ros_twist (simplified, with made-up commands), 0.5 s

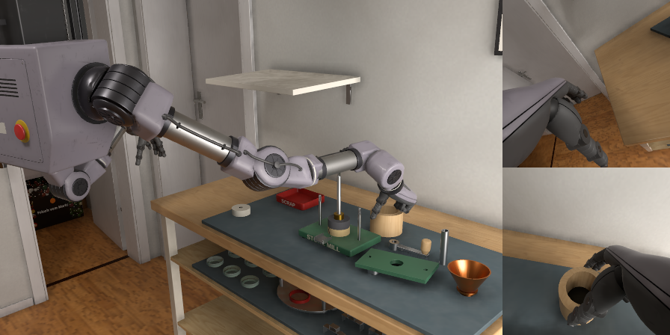R 653 -555 74, 19 38 -90, 89 -46 0, 83, tips 15 -3 125, 25 94 126, 5 95 126, -12 43 55, -28 40 51. L 555 281 150, 0 0 -100, -100 0 0, 96, tips 15 12 123, 26 -105 124, 5 -106 125, -16 -106 122, -40 -102 103. Base. Camera -636 -1012 641, 77 55 -30, 57 -82 -5

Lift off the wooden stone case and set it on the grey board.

right_twist: {linear: {x: 0.000, y: 0.000, z: 0.000}, angular: {x: 0.00, y: 0.00, z: 0.00}}
right_gripper: {position: 0.086}
right_thumb: {thumb_x: -0.002, thumb_y: -0.037, thumb_z: -0.004}
right_index: {index_x: 0.002, index_y: 0.022, index_z: -0.002}
right_middle: {middle_x: 0.000, middle_y: 0.024, middle_z: 0.000}
right_ring: {ring_x: 0.000, ring_y: 0.000, ring_z: 0.000}
right_little: {little_x: 0.000, little_y: 0.000, little_z: 0.000}
left_twist: {linear: {x: 0.000, y: 0.000, z: 0.000}, angular: {x: 0.00, y: 0.00, z: 0.00}}
left_gripper: {position: 0.096}
left_thumb: {thumb_x: 0.000, thumb_y: 0.000, thumb_z: 0.000}
left_index: {index_x: 0.000, index_y: 0.000, index_z: 0.000}
left_middle: {middle_x: 0.000, middle_y: 0.000, middle_z: 0.000}
left_ring: {ring_x: 0.000, ring_y: 0.000, ring_z: 0.000}
left_little: {little_x: 0.000, little_y: 0.000, little_z: 0.000}
cmd_vel: {linear: {x: 0.000, y: 0.000}, angular: {z: 0.000}}
